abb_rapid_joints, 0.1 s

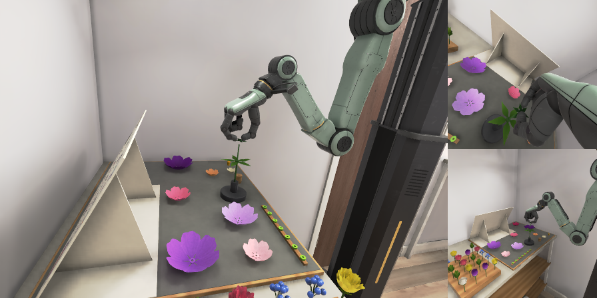R joints -21 0 138 0 -101 -1, 460 170 208, 0 0 -100, 93 37 0, 5, tips 22 38 129, 25 70 131, 8 53 79, -14 50 70. Torso joints 754. Base. Camera 437 836 391, 9 -95 -31, -99 -13 9
MoveAbsJ [-21.2,-0.4,138.1,0.4,-100.6,-0.5], vmax, fine, tool0;
g_MoveTo 5.0;
Set_thumb [22.1,37.7,128.8];
Set_index [24.6,70.5,131.0];
Set_middle [8.4,53.0,78.7];
Set_ring [-13.6,50.5,69.6];
Set_torso [754.1];
Set_base [0.0,0.0,0.0];

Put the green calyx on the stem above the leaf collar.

MoveAbsJ [-21.6,-0.7,137.9,0.2,-100.2,-0.2], vmax, fine, tool0;
g_MoveTo 0.0;
Set_thumb [22.3,41.6,127.4];
Set_index [25.1,66.8,129.3];
Set_middle [8.3,52.7,79.4];
Set_ring [-13.6,50.5,69.5];
